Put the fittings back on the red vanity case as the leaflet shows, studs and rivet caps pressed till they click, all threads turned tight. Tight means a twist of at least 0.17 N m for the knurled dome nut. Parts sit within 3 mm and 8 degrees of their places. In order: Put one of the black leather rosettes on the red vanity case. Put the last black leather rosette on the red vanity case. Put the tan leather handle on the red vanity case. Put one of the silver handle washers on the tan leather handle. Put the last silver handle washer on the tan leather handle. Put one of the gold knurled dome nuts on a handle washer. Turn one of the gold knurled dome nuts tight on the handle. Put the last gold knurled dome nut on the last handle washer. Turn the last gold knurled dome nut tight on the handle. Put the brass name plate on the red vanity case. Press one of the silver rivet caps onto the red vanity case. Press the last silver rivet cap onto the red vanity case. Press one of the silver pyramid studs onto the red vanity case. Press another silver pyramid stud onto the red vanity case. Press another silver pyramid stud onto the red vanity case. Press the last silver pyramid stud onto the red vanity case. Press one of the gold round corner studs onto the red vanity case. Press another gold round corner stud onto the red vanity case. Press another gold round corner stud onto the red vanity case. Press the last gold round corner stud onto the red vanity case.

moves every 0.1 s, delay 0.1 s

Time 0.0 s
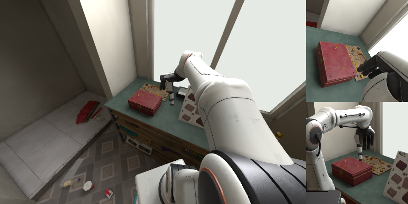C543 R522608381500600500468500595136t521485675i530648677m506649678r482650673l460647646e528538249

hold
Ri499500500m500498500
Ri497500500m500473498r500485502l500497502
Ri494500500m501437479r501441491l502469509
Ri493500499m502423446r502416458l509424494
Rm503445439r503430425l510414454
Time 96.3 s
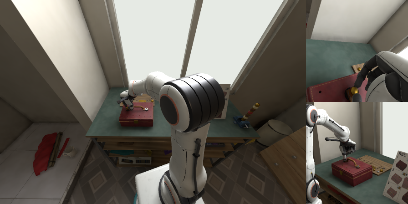C543 R450649391498600502435498576006t522546655i526584658m509563599r486559588l469558579e520538288

Rt502496500i500504500
Rt500495500i501505500
Rt495497500i505503500
Rt489501500i510499500
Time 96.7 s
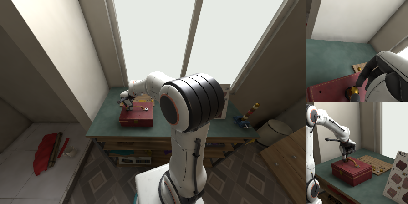C543 R450650391498600502435498576012t524542654i526588657m509563599r486559588l469558579e520538288

Rt486505500i513495500
Rt488507500i510494500
Rt495507500i504493499
Rt499508499i498493499
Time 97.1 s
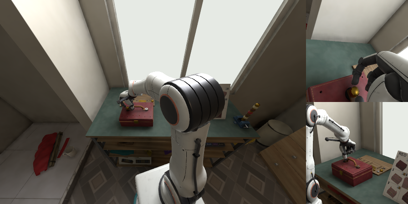C543 R449649391498600501435498576005t512546655i540583657m509563599r486559588l469558579e520538288

Rt502509498i495492498
Rt503506498
Ri496495498
Rt504504498i495496497
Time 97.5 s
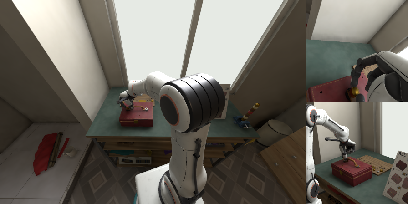C543 R449649391498600502435498576000t512551655i539579658m509563599r486559588l469558579e520538288

Rt506503498i495496497
Rt507503498i494497497
Rt508503497i494496496
Rt508504497i494496496
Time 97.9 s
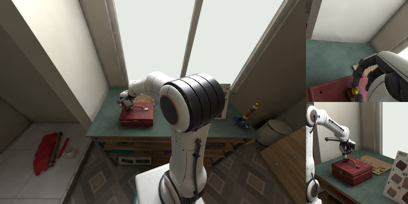C543 R449649391498600502435497576003t516548655i534582658m509563599r486559588l469558579e520538288

Rt508504498i494495497
Rt507505498
Rt504499499i497500499
R501500499t502497499i499503499
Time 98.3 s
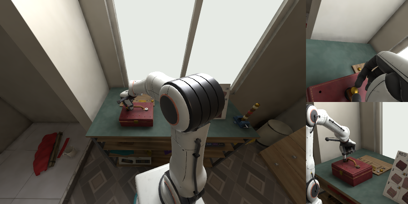C543 R450649391498600502435497576006t523546655i526584658m509563599r486559588l469558579e520538288

Rt501495499i500505499
Rt497496500i503504500
Rt491500500i508501500
Rt486504500i512496500
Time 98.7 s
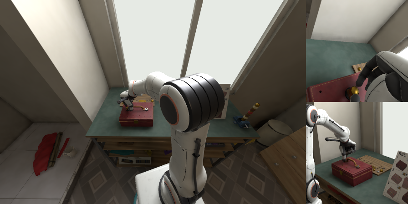C543 R450650391498600502435498576012t523542654i527588657m509563599r486559588l469558579e520538288

Rt487507500i512493500
Rt492507500i506493500
Rt497508499i500493499
Rt501509498i496493498
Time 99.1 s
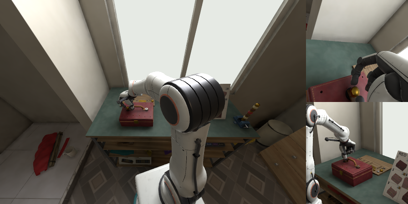C543 R449649391498600502435498576003t511547655i540581657m509563599r486559588l469558579e520538288

Rt503509498i496493498
Rt504505499i496495498
Rt504504499i495496498
Rt505503498i494496497
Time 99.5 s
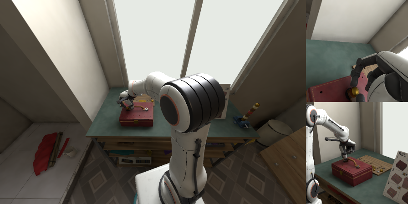C543 R449649391498600502435497576000t512551655i539579658m509563599r486559588l469558579e520538288

Rt507503498i494496497
Rt508503498i494496497
Rt508503497i494496496
Rt508504497i494495496
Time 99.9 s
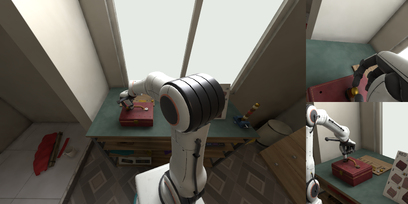C543 R449649391498600502435497576003t517548655i532583659m509563599r486559588l469558579e520538288

Rt507505498i495495497
Rt506505498
Rt503498500i499502499
Rt501495499i500505499
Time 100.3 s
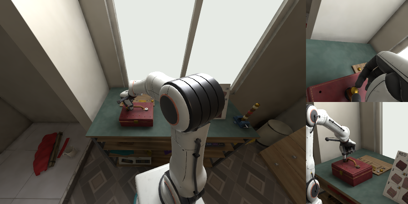C543 R450649391498600502435497576006t523546655i525584658m509563599r486559588l469558579e520538288

Rt499495500i501505500
Rt494498500i506502500
Rt488503500i511497500
Rt486506500i513494500
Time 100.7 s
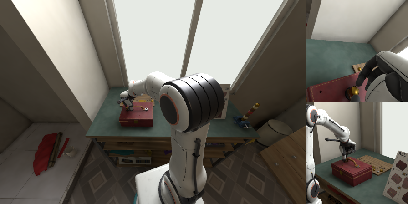C543 R450650391498600502435498576012t520542654i530588657m509563599r486559588l469558579e520539288

Rt490507500i509493500
Rt496507499i503494499
Rt500509498i497493498
Rt502509498i495493498
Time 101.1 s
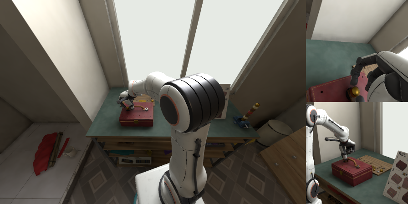C543 R449649391498600502435498576001t512549655i540580657m509563599r486559588l469558579e520538288

Rt503505499
Ri496495498
Rt505504498i495496497
Rt506503498i494496497
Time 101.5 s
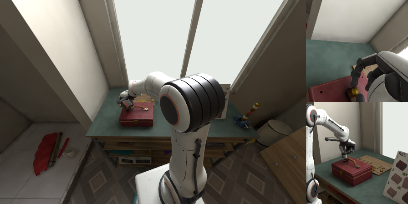C543 R449649391498600502435498576000t512551655i538580658m509563599r486559588l469558579e520538288

Rt507503498i493496497
Rt508503498i493496497
Rt508504497i494496496
Rt508504497i495495496
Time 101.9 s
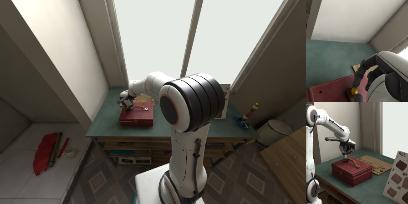C543 R449649391498600502435497576004t518548655i530583658m509563599r486559588l469558579e520538288

Rt507505498
Rt504499500i498500499
Rt502496500i500503500
Rt500495500i500505500
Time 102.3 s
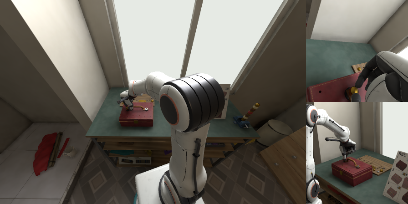C543 R450649391498600502435498576006t524546655i525584657m509563599r486559588l469558579e520539288

Rt496496500i504504500
Rt490500500i509500500
Rt487505500i513495500
Rt488507500i511493500
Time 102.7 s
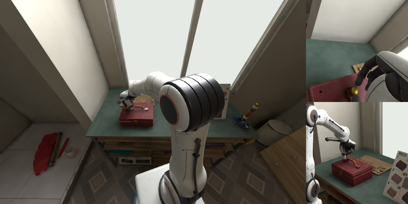C543 R450650391498600502435498576011t517542655i533588658m509563599r486559588l469558579e520538288

Rt494507499i505493499
Rt498508499i499493498
Rt501509498i495493498
Rt503507499i495494498
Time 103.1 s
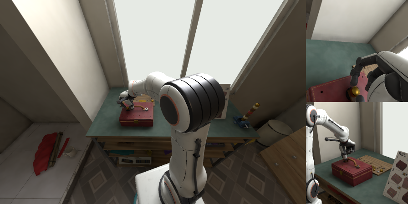C543 R449649391498600502435498576000t512550654i540579657m509563599r486559588l469558579e520538288

hold
R502501501t504504498i496495497
Rt505503498i495496497
Rt507503498i494496497
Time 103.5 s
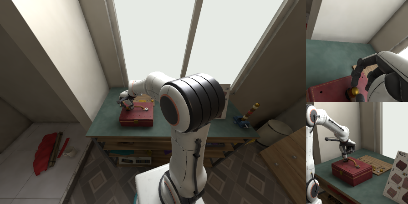C543 R449649391498600502435497576000t513550655i537580658m509563599r486559588l469558579e520538288

Rt508503498i493496497
Rt508503497i493496496
Rt508504497i494495496
Rt507505498i496495497
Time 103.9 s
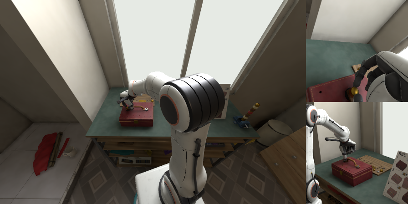C543 R450649391498600502435497576005t519547655i529583658m509563599r486559588l469558579e520539288

Rt504500500i497500500
Rt502498500i499502500
Rt501495499i500505499
Rt498495499i502504499
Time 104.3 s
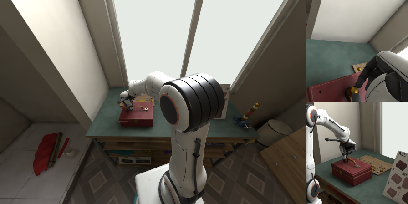C543 R450650391498600502435498576007t524546655i525585658m509563599r486559588l469558579e520539288

Rt493498500i507501500
Rt488503500i512497500
Rt487507500i513494500
Rt491507500i508494500
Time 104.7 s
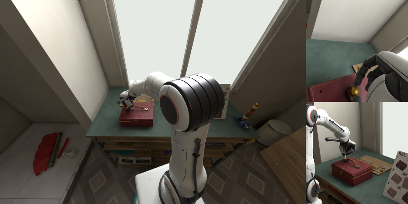C543 R450650391498600502435498576009t514544654i535586657m509563599r486559588l469558579e520538288

Rt496508499i501493499
Rt500509499i496493499
Rt502509498i495493498
Rt503505499
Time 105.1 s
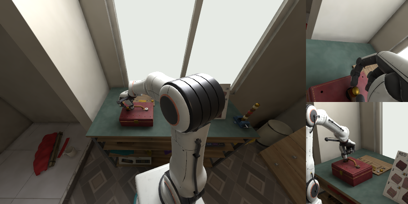C543 R449649391498600502435498576000t512551655i539579657m509563599r486559588l469558579e520538288

Rt504504498i496495497
Rt505503498i495496497
Rt506503498i494496497
Rt507503498i493496497
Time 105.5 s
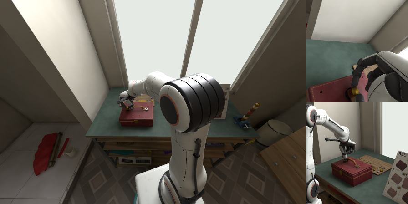C543 R449649391498600502435498576002t515549655i536581658m509563599r486559588l469558579e520538288

Rt508503498i494496497
Rt508504497i494495496
Rt508505497i495495496
Ri497495497
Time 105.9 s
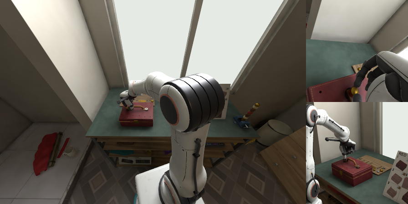C543 R450649391498600502435497576006t522546655i527584658m509563599r486559588l469558579e520538288

Rt502499499i498501499
Rt501496499i500504499
Rt500495500
Rt495497500i505503500
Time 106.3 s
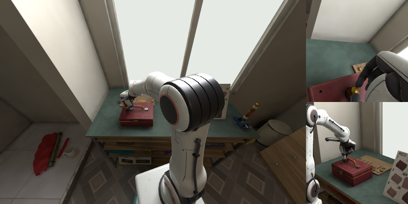C543 R450650391498600502435498576011t524543654i526587657m509563599r486559588l469558579e520538288

Rt489501500i510499500
Rt486505500i513495500
Rt488507500i510494500
Rt495507500i504493500
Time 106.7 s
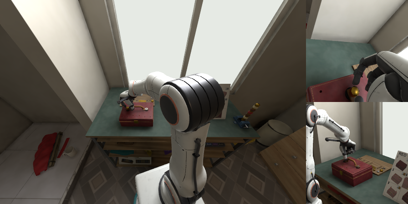C543 R449650391498600501435498576006t512545655i539584657m509563599r486559588l469558579e520538288

Rt499508499i498493499
Rt502509498i495492498
Rt503506499
Ri496495498
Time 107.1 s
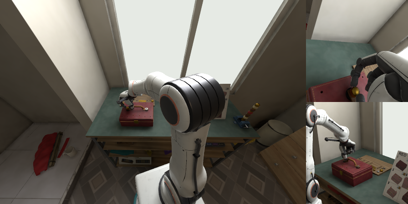C543 R449649391498600502435498576000t512551655i539579658m509563599r486559588l469558579e520538288

Rt504504498i495496497
Rt505503498i494496497
Rt507503498i494496497
Rt507504497i493496496
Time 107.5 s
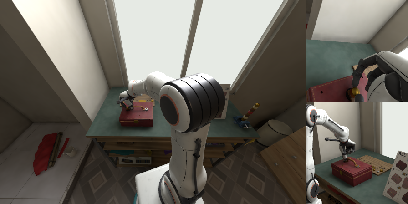C543 R449649391498600502435497576003t516548655i535582658m509563599r486559588l469558579e520538288

Rt507504497i493495496
Rt506505497
Rt505505498i497494497
Rt501499500i498500499
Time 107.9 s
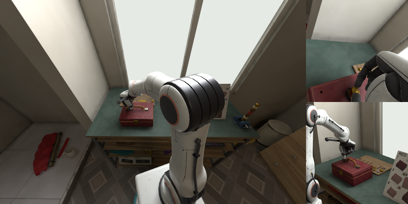C543 R449650391498600502435498576006t524547655i527584658m509563599r486559588l469558579e520538288

Rt500497500i499503499
Rt499495499i500504499
Rt496496500i502504500
Rt491499500i507500500
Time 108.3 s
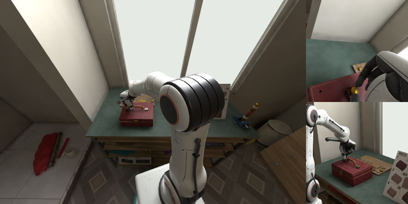C543 R450650391498600502435498576012t524542654i526588657m509563599r486559588l469558579e520539288

Rt487504500i512496500
Rt487507500i512494500
Rt493507500i507494500
Rt497508499i501494499
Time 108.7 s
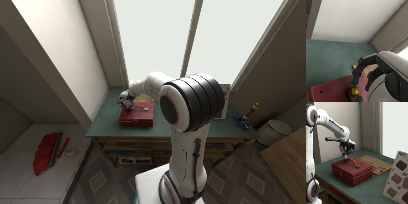C543 R449650391498600501435498576004t512547655i540582657m509563599r486559588l469558579e520538288

Rt501509498i496493498
Rt502509498i495493498
Rt503505499
Ri496495498
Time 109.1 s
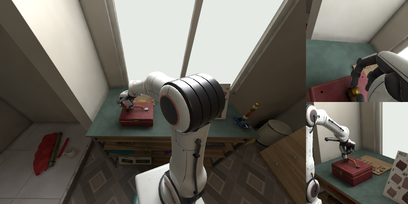C543 R449649391498600502435498576000t512551655i538579658m509563599r486559588l469558579e520538288

R502501502t505504497i495496497
Rt506503497i494497497
Rt507503497i493497497
Rt507504497i493496497
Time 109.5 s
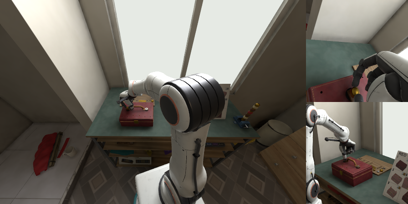C543 R449649391498600502435497576003t518548655i533582658m509563599r486559588l469558579e520538288

Rt506504497i494496497
Rt506505497i496495497
hold
Rt502498500i499502500
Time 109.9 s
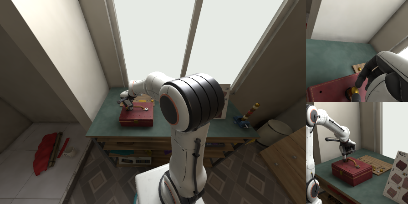C543 R450650391498600502435497576006t524546655i526583657m509563599r486559588l469558579e520539288

Rt501495500i500505500
Rt499495500i501505500
Rt493498500i505503500
Rt488502500i511498500
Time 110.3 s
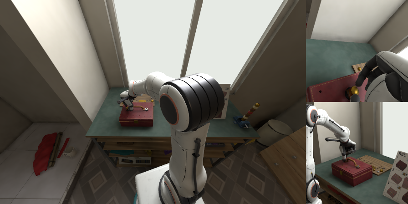C543 R450650391498600502435498576012t522542655i528588657m509563599r486559588l469558579e520539288

Rt486506500i513494500
Rt490507500i509493500
Rt495508499i502493499
Rt499509498i497493498
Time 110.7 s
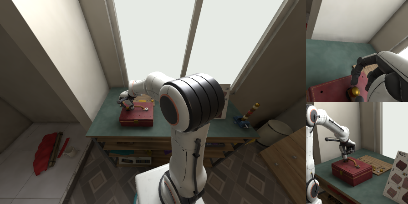C543 R449650391498600502435498576003t512547655i540581657m509563599r486559588l469558579e520538288

Rt502509498i495493498
Rt503505499
Ri496495498
Rt504504498i495496497
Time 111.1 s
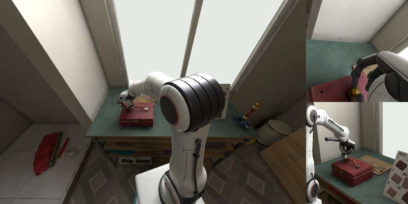C543 R449649391498600502435498576000t513550655i538579658m509563599r486559588l469558579e520538288

Rt505504498i494497497
Rt507503497i494497496
Rt507504497i494496496
Rt506504497i494495496
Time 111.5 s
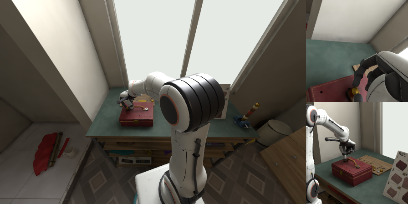C543 R449650391498600502435498576004t519548655i532583658m509563599r486559588l469558579e520538288

R502500500500500500500t507504497i495495497
Ri497495497
Rt503499499i498501499
Rt501496500i499504500
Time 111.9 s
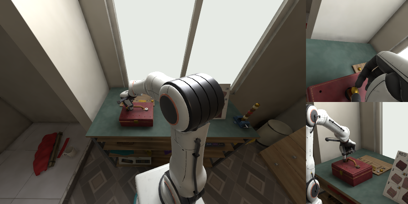C543 R450650391498600502435498576006t524546654i526584657m509563599r486559588l469558579e520539288

Rt500495500i500505500
Rt496496500i504503500
Rt490500500i509499500
Rt486505500i512495500
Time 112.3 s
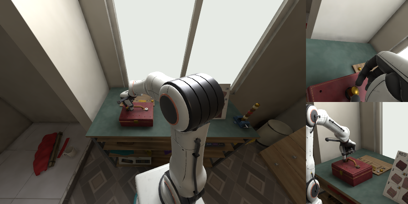C543 R450650391498600502435498576012t520542654i530588657m509563599r486559588l469558579e520539288

Rt488507500i511494500
Rt494507500i505494500
Rt498508499i499493499
Rt502509498i496492498
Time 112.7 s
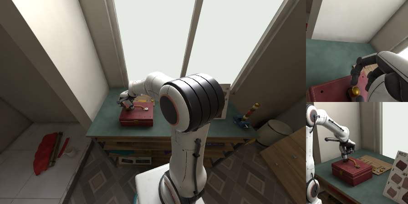C543 R449650391498600502435498576001t512549655i540580657m509563599r486559588l469558579e520538288

Rt503507499i496494498
Rt503505499
Ri495496497
Rt505504498i494496497
